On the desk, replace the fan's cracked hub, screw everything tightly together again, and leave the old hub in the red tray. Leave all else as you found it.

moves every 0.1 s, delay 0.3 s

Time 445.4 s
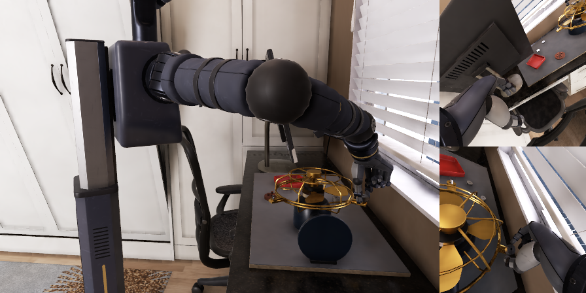C514 R587579435499600499571501570018t515524624i515570625m506543574r490540565l478540559e510509360 L484533588500600500400500509056t515489625i524418625m506418625r490460566l478461559e377503603

R497500500501462499500e537514533
R498500500501467499500
R499499500500477499500l500499500
R497501500500489500500
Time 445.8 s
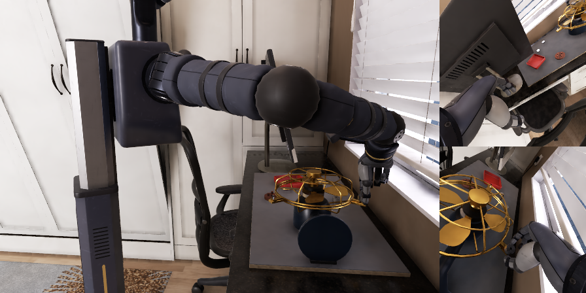C514 R587579435499600500520500598018t515524624i515570625m506543574r490540566l478540559e517512365 L484533588500600500400500509056t515489625i524418625m506418625r490460566l478461559e377503603

R497501499500497500500
hold
hold
Rt500504500i500495500
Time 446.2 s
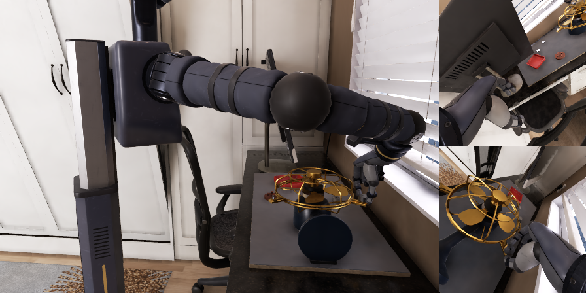C514 R587579435500600501492499600018t515524624i515570625m506543574r490540566l478539559e520513368 L484533588500600500400500509056t515489625i524418625m506418625r490460566l478461559e377503603

R499500499499501500500
Rt500504500i500495500
R498500499500501500500t500504500i500496500
Ri500499500
